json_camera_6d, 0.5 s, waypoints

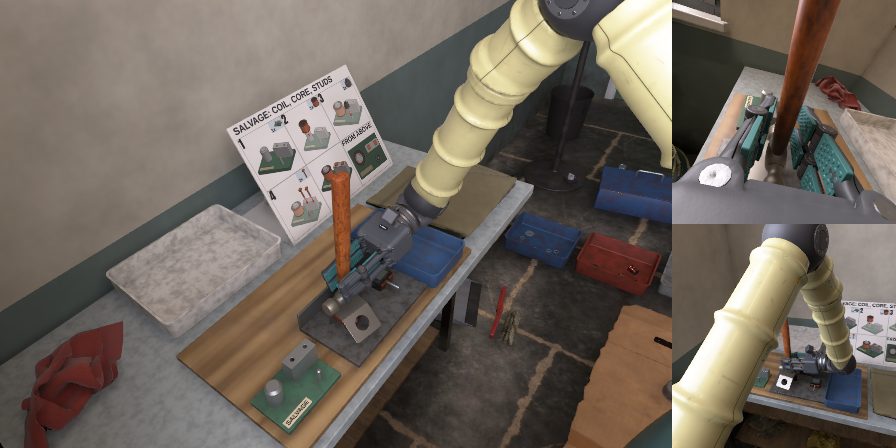R 9 100 819, -70 65 -31, -67 -42 62, 29. Camera 718, -8 -78 -62
{"arm": {"position": [0.009, 0.100, 0.819], "rotation": [-0.268, -0.635, -0.725, -0.666, -0.421, 0.615], "gripper": 0.029}}

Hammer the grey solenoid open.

{"arm": {"position": [0.010, 0.100, 0.818], "rotation": [-0.269, -0.634, -0.725, -0.666, -0.422, 0.616], "gripper": 0.000}}
